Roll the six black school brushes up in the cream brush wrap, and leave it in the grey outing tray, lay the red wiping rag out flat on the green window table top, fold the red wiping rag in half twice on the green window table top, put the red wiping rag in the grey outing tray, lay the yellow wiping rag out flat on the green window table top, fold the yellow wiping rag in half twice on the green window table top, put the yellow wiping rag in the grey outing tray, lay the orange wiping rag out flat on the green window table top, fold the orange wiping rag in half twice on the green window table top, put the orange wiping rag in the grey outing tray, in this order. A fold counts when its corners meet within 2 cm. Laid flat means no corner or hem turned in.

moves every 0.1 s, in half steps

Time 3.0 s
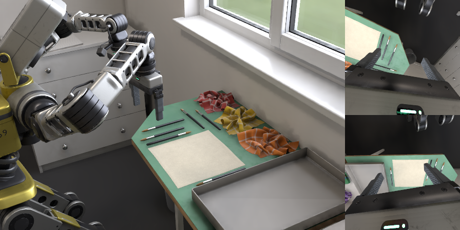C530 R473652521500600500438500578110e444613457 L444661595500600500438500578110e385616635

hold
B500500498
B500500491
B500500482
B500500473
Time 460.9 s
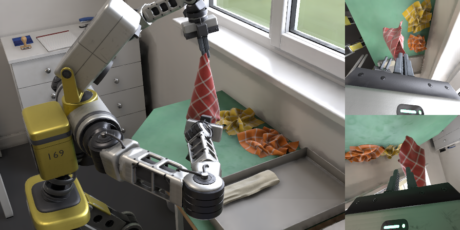C530 R519679543517539590403489523019e510648422 L520633578517599497597484515002e452612607

R499508510506482487500 L499494502
R497508509506482487500 L500496500504502501500
R499506510506482487500
R499506508506484487500
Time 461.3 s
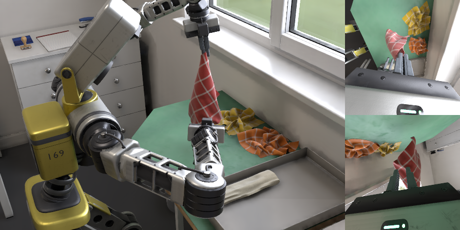C530 R519681545508533594401497510019e511647423 L520632579514599502598486512002e453610603

hold
hold
R500500500500500500500
hold
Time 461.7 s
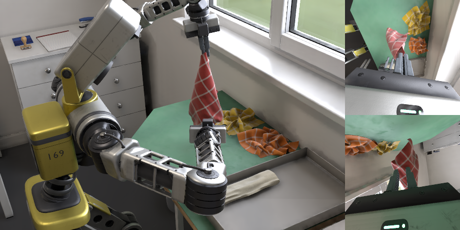C530 R519681546506531595400500506019e511647424 L520632579514599502598486512002e453610603

hold
hold
hold
hold
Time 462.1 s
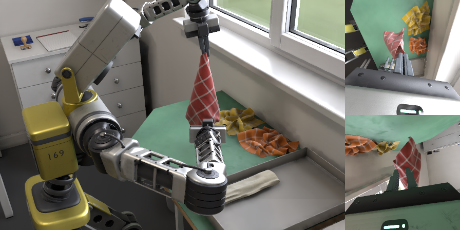C530 R519681546506531595400500506019e511646424 L520632579514599502598486512002e453610603

hold
hold
hold
hold
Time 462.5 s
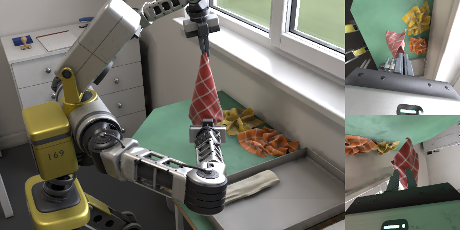C530 R519681546506531595400500506019e511646424 L520632579514599502598486512002e453610603

hold
hold
hold
hold
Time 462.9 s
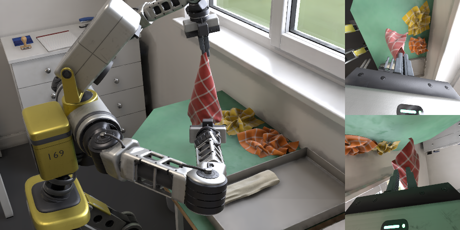C530 R519681546506531595400500506019e511646424 L520632579514599502598486512002e453610603

hold
hold
hold
hold
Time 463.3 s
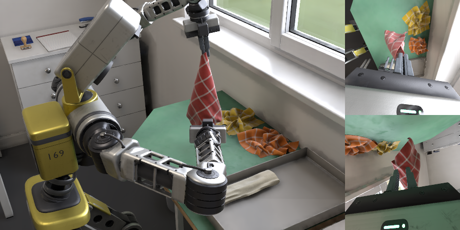C530 R519681546506531595400500506019e511646424 L520632579514599502598486512002e453610603

hold
hold
hold
hold
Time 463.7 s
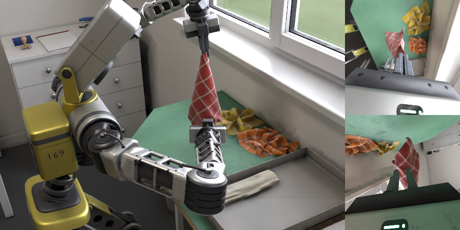C530 R519681546506531595400500506019e511646424 L520632579514599502598486512002e453610603

hold
hold
hold
hold
